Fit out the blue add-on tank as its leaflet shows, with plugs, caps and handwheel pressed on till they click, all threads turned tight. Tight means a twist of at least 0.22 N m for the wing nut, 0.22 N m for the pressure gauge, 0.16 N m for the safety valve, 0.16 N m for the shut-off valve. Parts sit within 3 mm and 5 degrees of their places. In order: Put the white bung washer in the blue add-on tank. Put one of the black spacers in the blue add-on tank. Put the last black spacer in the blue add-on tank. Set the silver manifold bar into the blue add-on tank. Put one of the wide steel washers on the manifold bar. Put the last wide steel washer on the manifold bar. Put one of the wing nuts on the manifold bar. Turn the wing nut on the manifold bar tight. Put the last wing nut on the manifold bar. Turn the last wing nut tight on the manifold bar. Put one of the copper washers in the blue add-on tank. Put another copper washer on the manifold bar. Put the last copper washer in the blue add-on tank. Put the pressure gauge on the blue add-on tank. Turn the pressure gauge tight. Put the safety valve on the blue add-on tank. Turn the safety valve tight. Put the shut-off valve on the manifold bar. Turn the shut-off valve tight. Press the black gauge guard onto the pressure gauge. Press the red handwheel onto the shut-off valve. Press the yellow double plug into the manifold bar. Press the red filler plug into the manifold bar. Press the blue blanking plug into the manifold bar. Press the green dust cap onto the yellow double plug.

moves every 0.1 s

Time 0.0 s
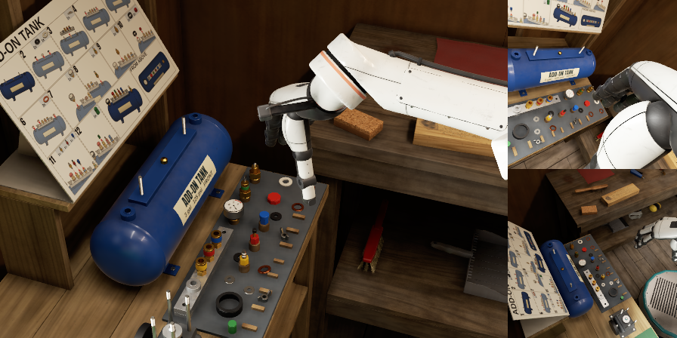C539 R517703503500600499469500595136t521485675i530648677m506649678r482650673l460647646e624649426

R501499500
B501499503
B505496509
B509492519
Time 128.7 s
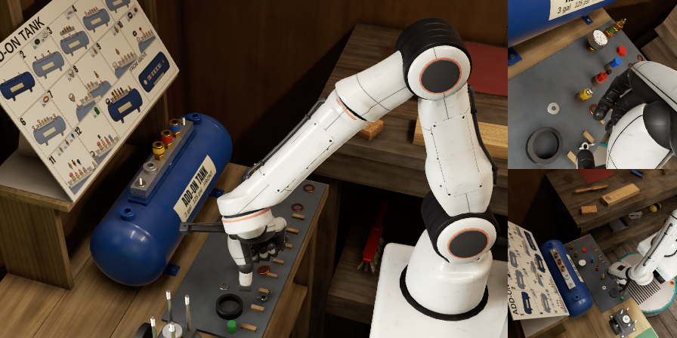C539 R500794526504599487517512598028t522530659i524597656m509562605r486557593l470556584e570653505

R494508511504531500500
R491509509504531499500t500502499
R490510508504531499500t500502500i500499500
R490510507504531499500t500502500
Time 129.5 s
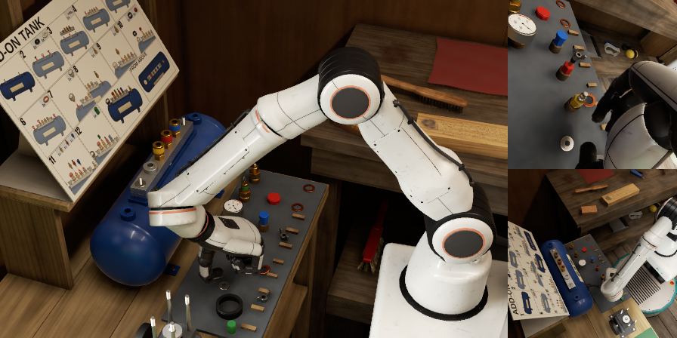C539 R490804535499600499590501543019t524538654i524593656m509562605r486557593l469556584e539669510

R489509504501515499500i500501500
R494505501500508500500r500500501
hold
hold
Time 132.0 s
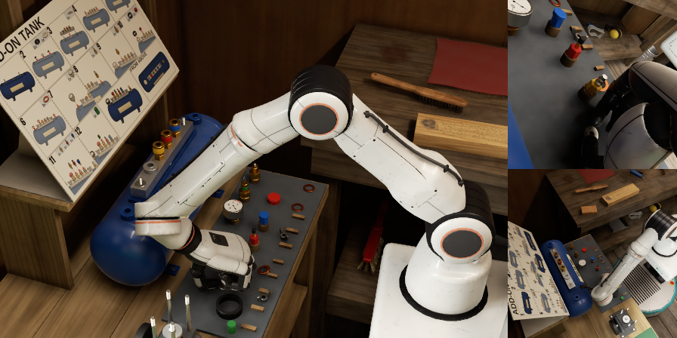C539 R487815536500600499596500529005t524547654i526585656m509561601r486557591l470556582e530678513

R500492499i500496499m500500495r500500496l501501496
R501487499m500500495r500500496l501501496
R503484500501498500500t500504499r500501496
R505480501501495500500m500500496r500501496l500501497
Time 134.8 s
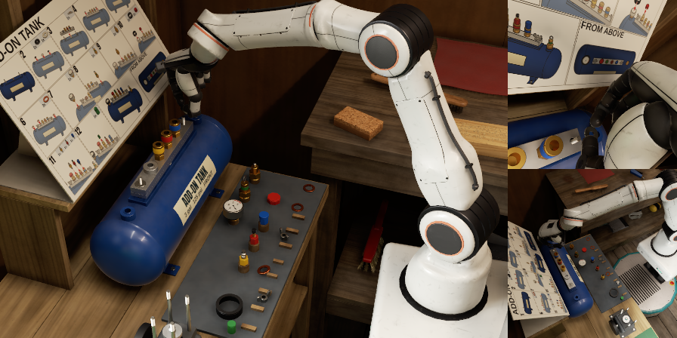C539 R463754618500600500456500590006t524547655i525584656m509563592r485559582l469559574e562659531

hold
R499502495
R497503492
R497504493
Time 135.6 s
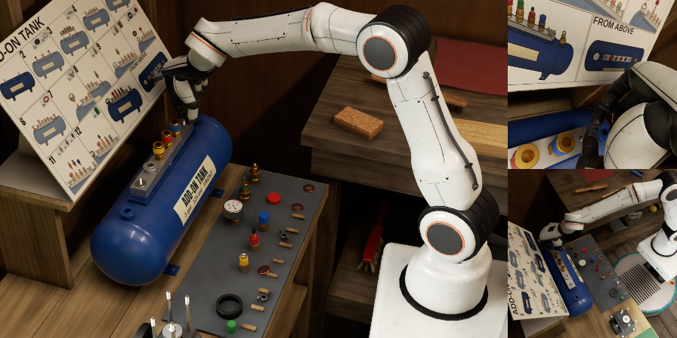C539 R461758616500600500456500590006t524547655i525584656m509563592r485559582l469559574e561660531

R501505498
R501503499
hold
hold
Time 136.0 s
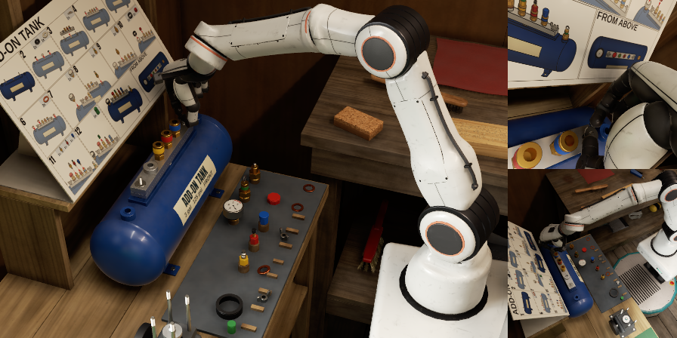C539 R461759616500600500456500590006t524547655i525584656m509563592r485559582l469559574e561660531

hold
R501505499
R501511499
R501511499
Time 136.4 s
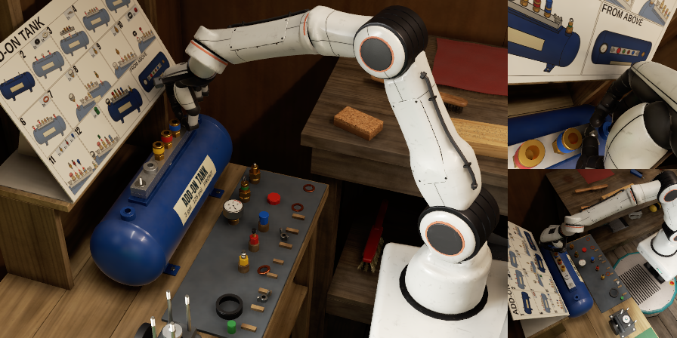C539 R461762616500600500456500590006t524547655i525584656m509563592r485559582l469559574e560661532

R501506498t500503499
R501502498t500501500i500499500
Rt500499500i500501500
Rt500498500i500502500
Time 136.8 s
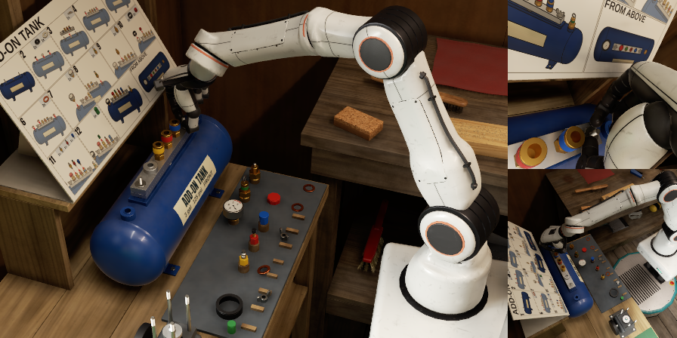C539 R461763616500600500456500590006t524546655i525584656m509563592r485559582l469559574e560661532

Rt500497500i500503500
Rt500497500i499503501
R500500499t500495501i499507501m500499502r500499502l500499502
Rt501495500i499507501m500499507r501497504l501497504
Ri499507501m500500509r501496505l501497505
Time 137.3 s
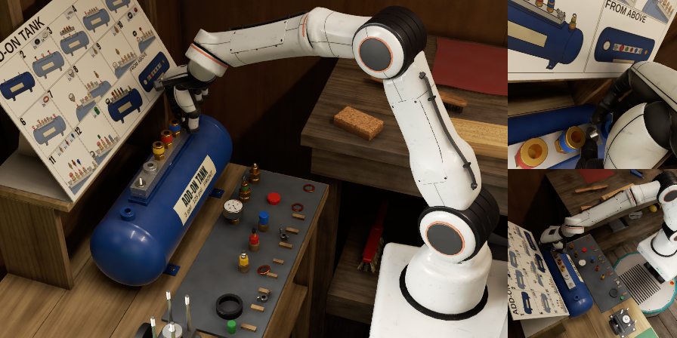C539 R461763616500600500456500590013t524542655i525590656m509562594r486558584l469557576e560661532

Rt500497500i499505501m500500509r500499507l501497505
Rt500499500m500500506l501498504
Rt500501500m500500503r500501505l501500502
Rt500503500i500500501m500500503r500501504l500501504
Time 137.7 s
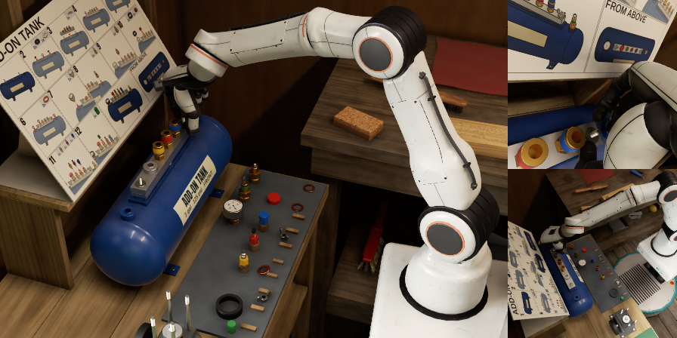C539 R461763616500600500456500590017t525539655i524594656m509562603r486557591l470554581e560661532

Rt500504500i500499500m500500501r500501502l500501503
Rt500505499i500497499m500500497r500501497l500501499
Rm500500497r500500497l501501497
R501498499t500501499
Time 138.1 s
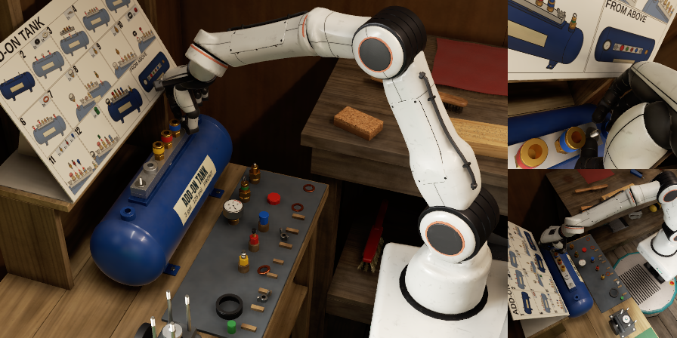C539 R461763616500600500456500590011t525545654i525591655m509562602r486558590l470556582e560661532

R501494498t500496501i500501501m500500502r500499502l501500501
R501485498t499494501i499503501m500500503r500500503l500500503
R502478498500502500500
R508482494500512500500m500500502r500500502l500500502
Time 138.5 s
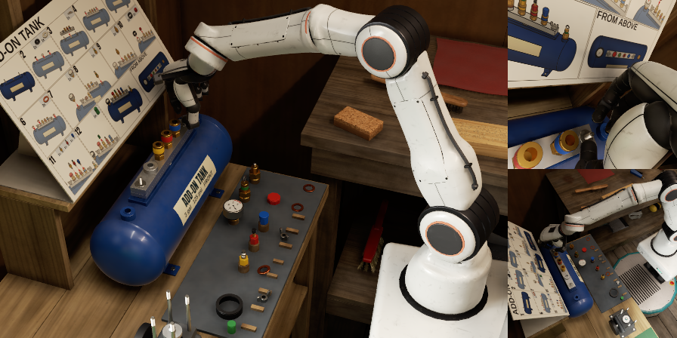C539 R462758616500600500458500591017t524540655i524594656m509562604r486557593l470556584e561660531

R513492489500522500500t500499500
R513498488500523500500
R511500491501518499500
R507501495501510499500
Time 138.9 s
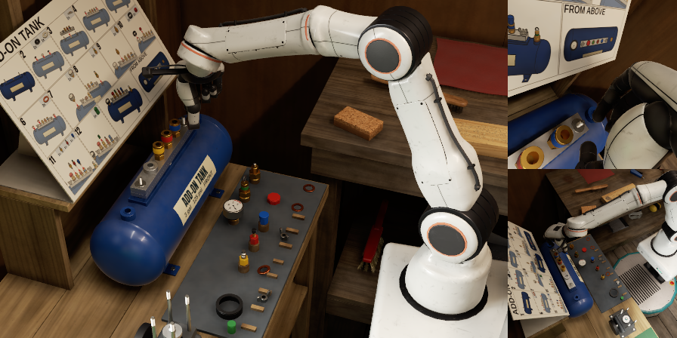C539 R467756612499600500487500599018t524539655i524594656m509562605r486557594l470556585e561659528

R502500497500503499500
hold
hold
hold
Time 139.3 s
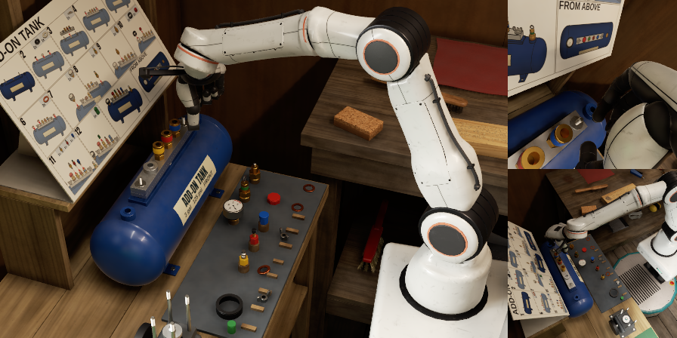C539 R467756612500600500490500600018t524539655i524594656m509562605r486557594l470556585e560659528

Rt501496506i499506508
Rt500482517i497523519
Rt501463522i496541520
Rt500456514i499540511
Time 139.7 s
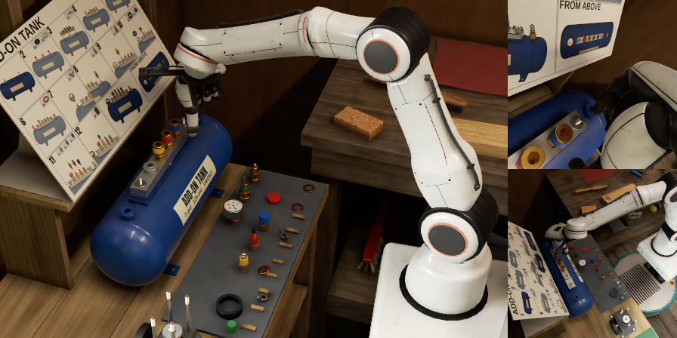C539 R467756612500600500490500599063t525511676i520629678m509562605r486557594l470556585e560659528

Rt498466503i501529500
Rt497483498
Rt497493498
hold
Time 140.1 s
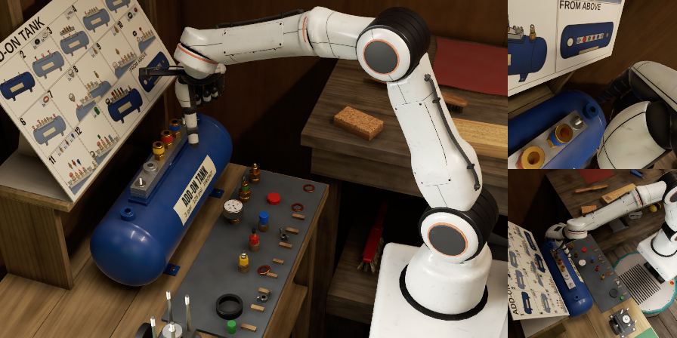C539 R467756612500600500490500599099t522485675i521648676m509562605r486557594l470556585e560659528

R501499498
R503497494500501500500t500499500
R506495489500502500500
R510496481500503500500
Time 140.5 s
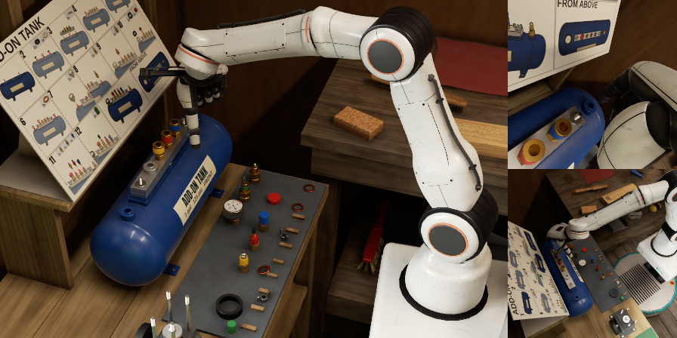C539 R469755609500600500492500600100t521484675i521649676m509562605r486557594l470556585e562658526

R513499473499505500500t500508502i500497501
R515503467499507500500t500512502i500492502
R517506464499509500500t500512501i500489502
R518507463499510499500t500511500i500490501
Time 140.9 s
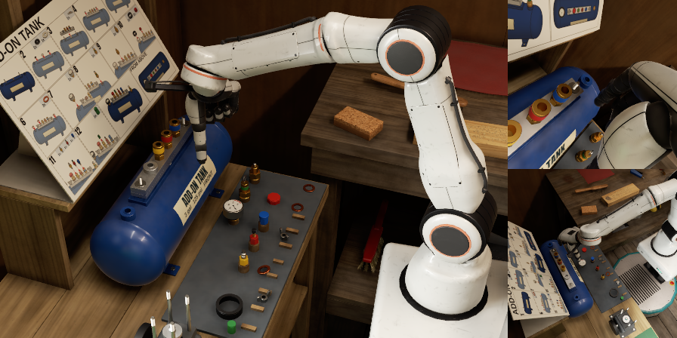C539 R475757594499600499504501600082t522497677i522638678m509562605r486557594l470556585e567655520

R518508463499511499500t500509500i500489500
R518510462498512499500t500511500i500490500
R519511462498512499500t500511500i500490500
R519512463498513499500t500510500i500490500
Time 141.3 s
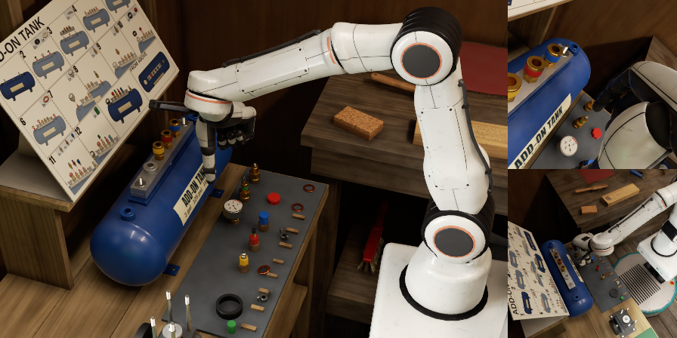C539 R483761578499600498522502598062t522510677i522625678m509562605r486557594l470556585e571653515

R518512463498513500500t500509500i500490500
R517513463497514500500t500509500i500490500
R518514463497514499500t500508500i500489500
R518516464498514499500t500509500i500489500
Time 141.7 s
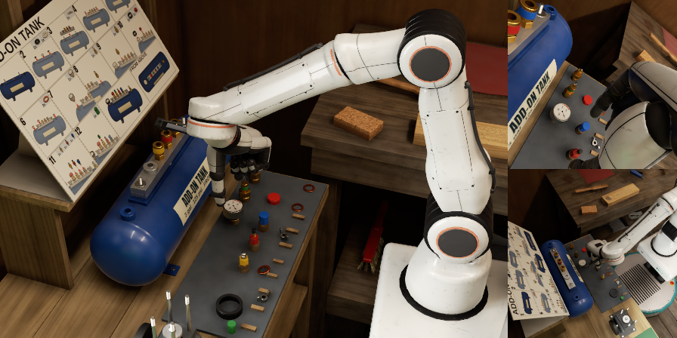C539 R491767563497600497542504591044t522521677i522611678m509562605r486557594l470556585e572652512

R518516463498514500500t500509500i500488500
R517516464498513500500t500509500i500494500
R517517465498513500500t500503500i500494500
R517519466498513500500t500504500
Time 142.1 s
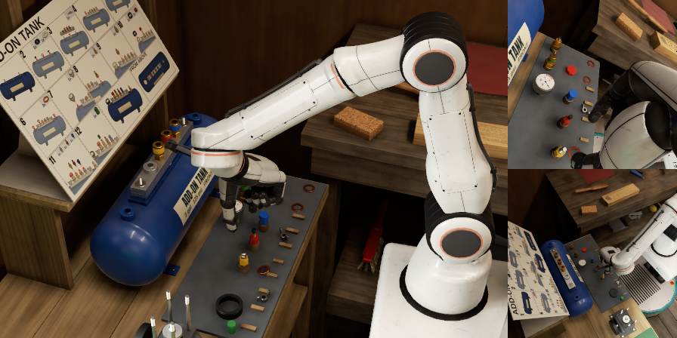C539 R498775547495600496559506580031t522529677i522602679m509562605r486557594l470556585e572652509

R517521466497513500500t500502499i500496499
R516522467497512500500t500507499i500493499m500500497r499501497l500500497
R515524468498511500500t500502500i499500500m499500500r499500500l501500500
R514525471498510500500m500500501l500500501
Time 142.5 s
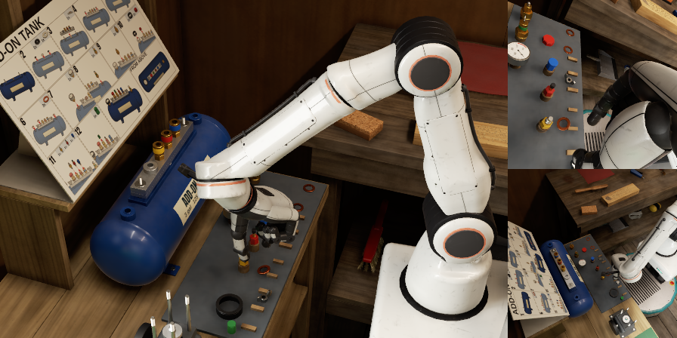C539 R505785534494600496573507568025t522534677i522598678m509562604r486557593l470556584e569653507

R512524475498508500500m500500502
R510523481498506500500
R507521486499505501500
R505518491499504500500
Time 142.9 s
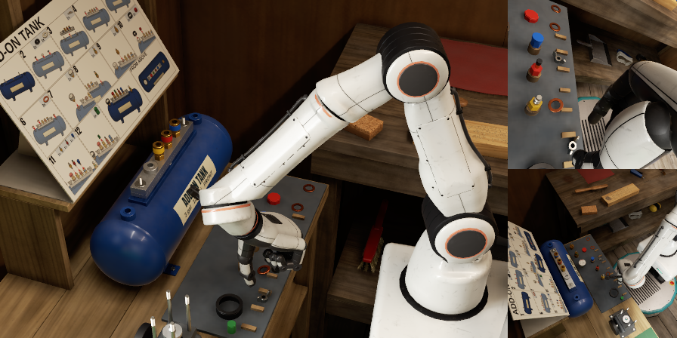C539 R509795527493600496579508561027t521533677i521600678m509562605r485557594l469556585e564655506

R503514494499502500500
R501510497499501500500
R501507498499502500500
R501504499
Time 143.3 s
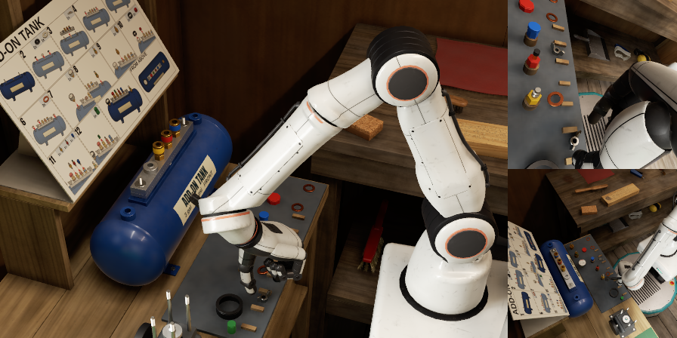C539 R509799526493600495580508559027t521533677i521600678m509562605r485557594l469556585e560656506

hold
hold
hold
R500507499
R500514499500501500500
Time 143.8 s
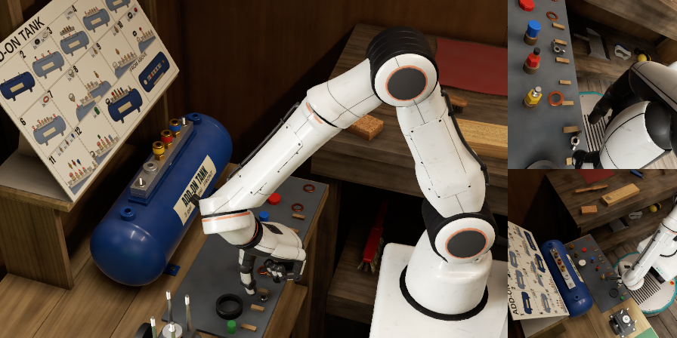C539 R509800526493600495580509559027t521533677i521600678m509562605r485557594l469556585e559657506

R501515499
R501512499t500504500i500496500
R501510499500500501500t500506500i500494500
R501509499t500506500i500494500
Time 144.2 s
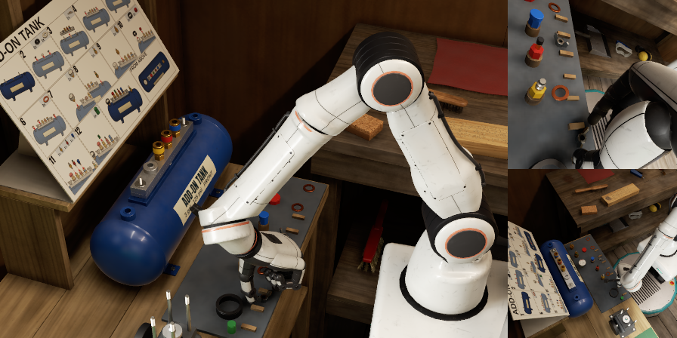C539 R509807526493600495581509558022t522536677i521597678m509562605r485557594l469556585e555659506

R501505499t500505500i500493500
Rt500499500i500493500
Rt500501499i500497499
Rt500506498i501494498m500500499r500500499l501500499
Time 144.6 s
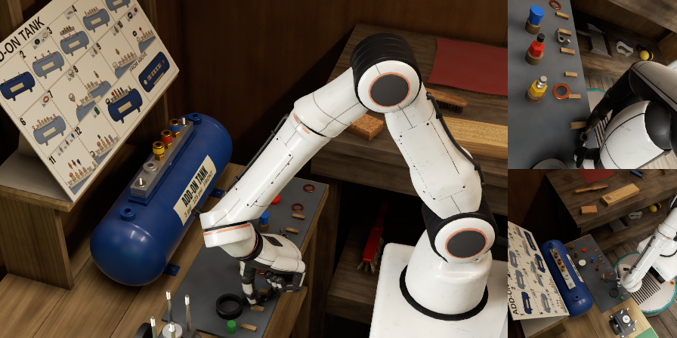C539 R509808526493600495581509558018t521537677i521592679m509562605r485557594l469556585e554659506

Rt500512497i501491497m500500496r500500496l501501496
Rt501515497i502488497
Rt501513497m500500495r500500496l501501496
Rm500500495r500500496l501501497
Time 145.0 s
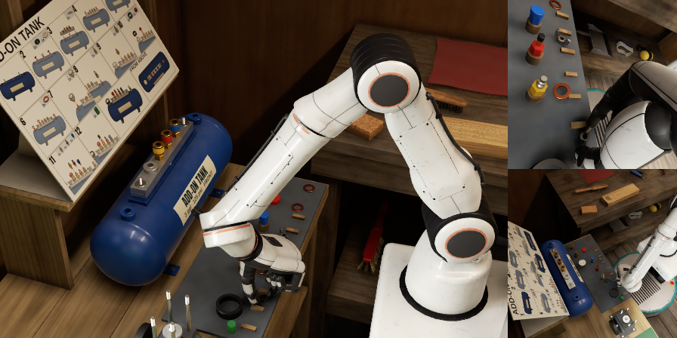C539 R509808526493600495581509558016t521540676i522592678m509562601r486557590l470557581e554659506

R501499499r500501496l501501497
R500495499m500500496r500501496l500501497
R500490499m500500496r500501496l500501497
R500484499500497500500
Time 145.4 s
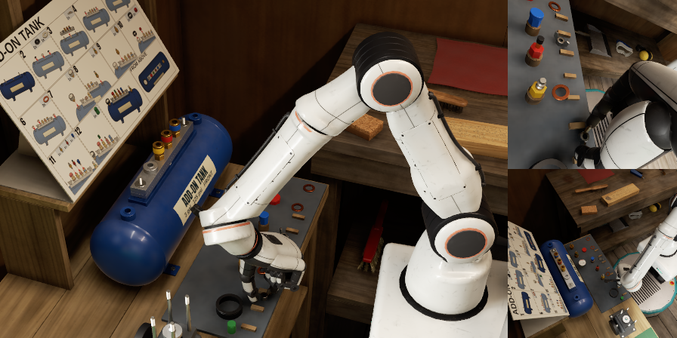C539 R509806526493600495581509558016t521540676i522592678m509562595r486558585l469558577e555659506

R500479499500494500500m500500496r500501496l500501497
R499473500500490500500m500500496l500501497
R497467501501485500500
R494461502501479500500m500501497r500502498l500500498
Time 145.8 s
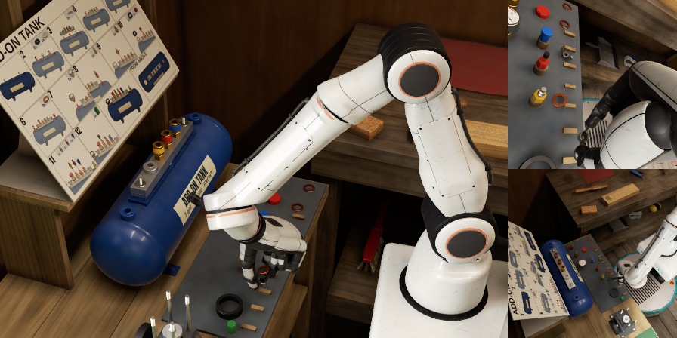C539 R508794526493600493571509570016t521540676i522592678m509562591r486558581l469559573e566654505

R490457504501474499500
R487457506501471499500
R484461508501470500500
R482465509500470500500
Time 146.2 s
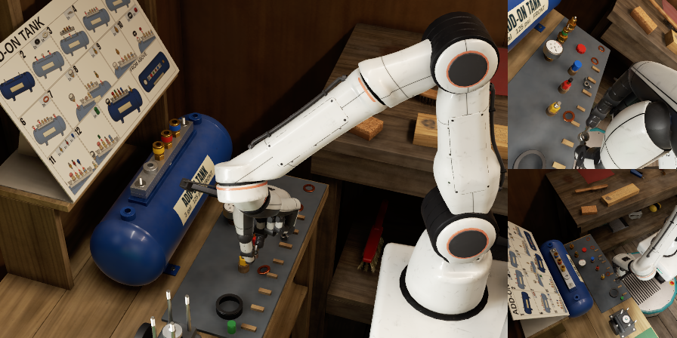C539 R502775529497600491535509593016t521540676i522592678m509563589r486560580l468559572e583650505

R480467509500469500500
R478470510501469501500
R477472511501470501500
R475475512501469501500
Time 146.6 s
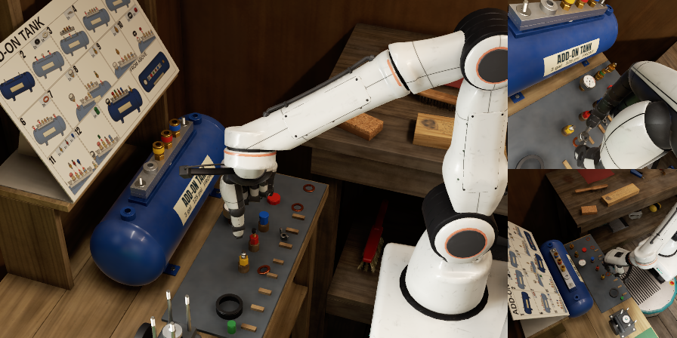C539 R493762534502600490489510599016t521540676i522592678m509563589r486560580l468559572e594649506

R474477513501469501500
R474479513501470501500t502512498m500501500r499501499
R473481513500470502500
R473484513500472502500
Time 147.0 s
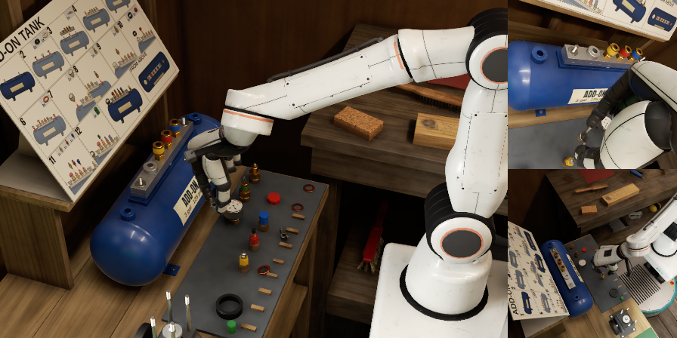C539 R481753540507599492444510582016t522540677i522592678m509564589r486561579l468559572e596649506

R474487513500475502500
R476489512500476502500
R476490512500477502500
R476491512500479502500
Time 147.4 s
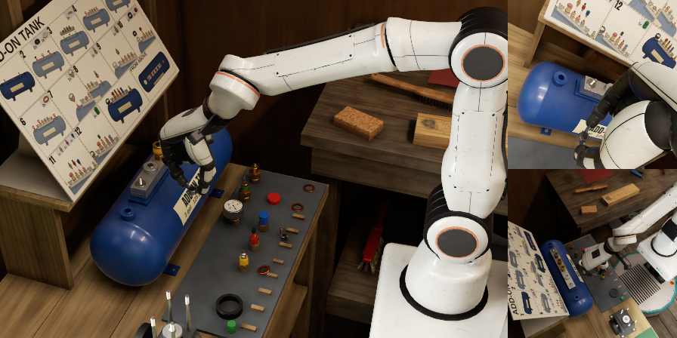C539 R470748546509599495417510556017t522540677i522592678m509564589r485561579l468559572e590649508

R475492512500480502500
R474494513499480502500
R474495513499480501500
R472496514499480501500
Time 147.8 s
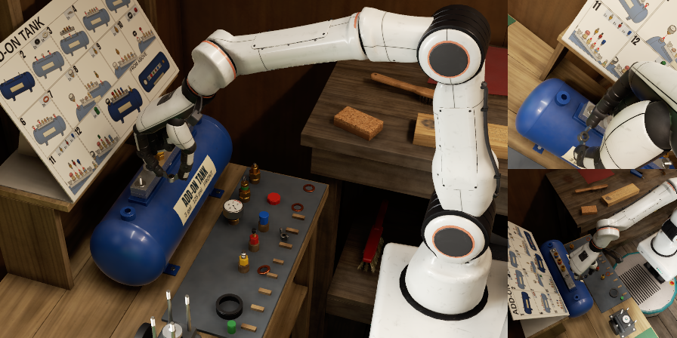C539 R459745552510599498404510526017t522540677i522592678m509564589r485561579l468559572e579651513

R469498515499480502500
R468501516499481502500
R469503516499483501500
R476506512499487501500
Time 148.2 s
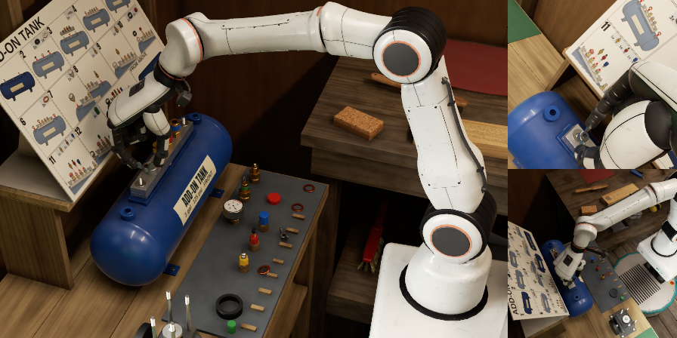C539 R445745560510599501401510497017t522540677i522592678m509564589r485561579l468559572e563656522

R485507507499492501500
R492505503
hold
hold
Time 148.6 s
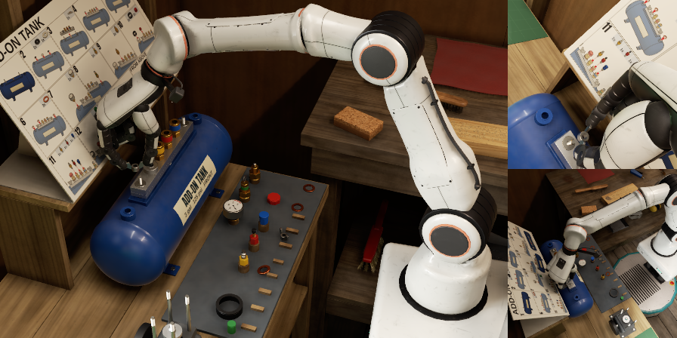C539 R440747562510600501401510490017t522540677i522592678m509564589r485561579l468559572e558659525

hold
R504501497500500501500
R506503496
R506503497
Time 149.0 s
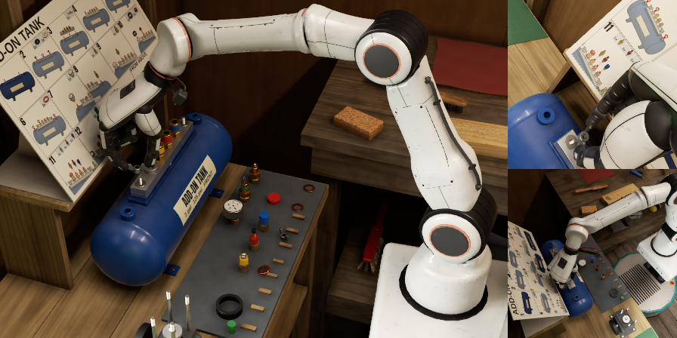C539 R441748561509600500401509490017t522540677i522592678m509564589r485561579l468559572e560659524

R503503498499500500500
R502504498
R501506498
R501506498
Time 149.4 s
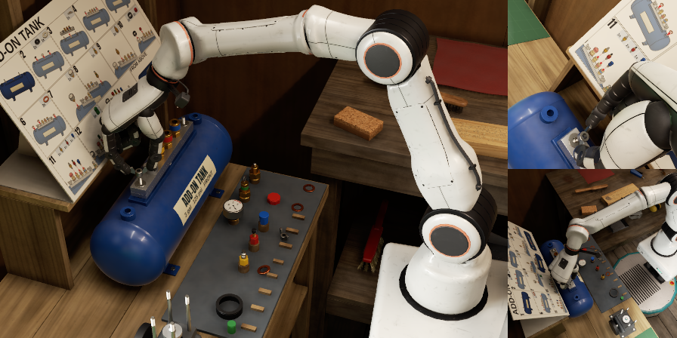C539 R442750561509600500401509490017t522540677i522592678m509564589r485561579l468559572e560659525

R501506498
R501503499
R501501499
hold
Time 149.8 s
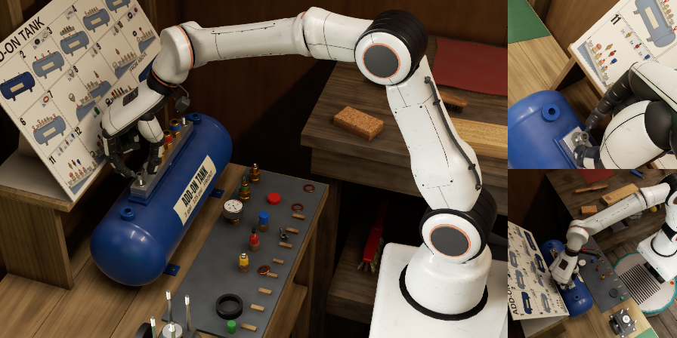C539 R442752561509600499401509490017t522540677i522592678m509564589r485561579l468559572e559659525

hold
R501502499
R501505499
R501506498
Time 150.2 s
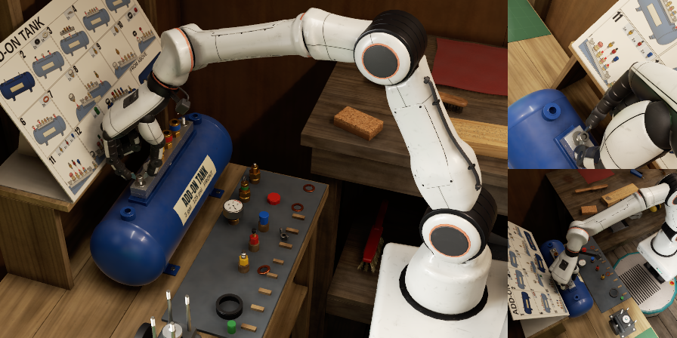C539 R442754561509600499401509490017t522540677i522592678m509564589r485561579l468559572e559659525

R501505498
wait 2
Rt501509498i501491498
Rt500503499i500497499
Rt500499500i500501500
Rt500499500i500501500
Rt500498500i500502500
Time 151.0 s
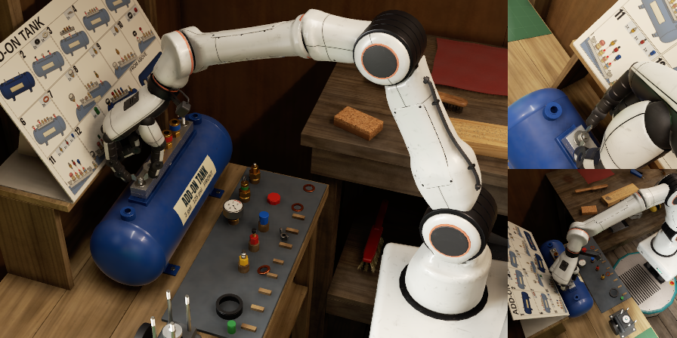C539 R442755561509600499401509490019t522538677i522594678m509564589r485561579l468559572e559659525

Rt500498500i500502500
Rt500495500i500506500m500499502r500499502l500499502
Rt500493500i500508500m500499508
Ri500506500r500497509l501497507
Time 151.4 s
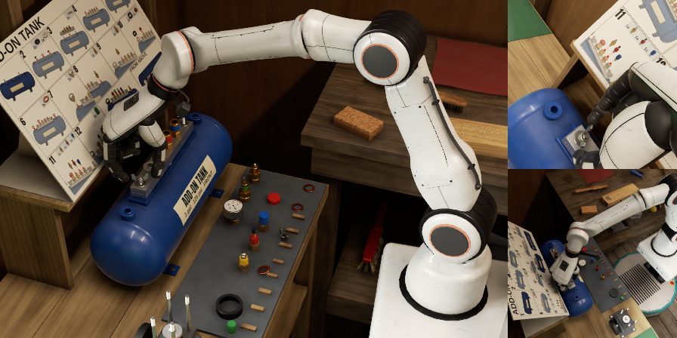C539 R442755561509600499401509490028t521532677i522601678m510563594r486560581l468558574e559659525

Rt500497500m499500509r500498506l501499504
Rm499500508l502498508
Rm500499507r500500503
R501499500500500501500m500500503l501499506
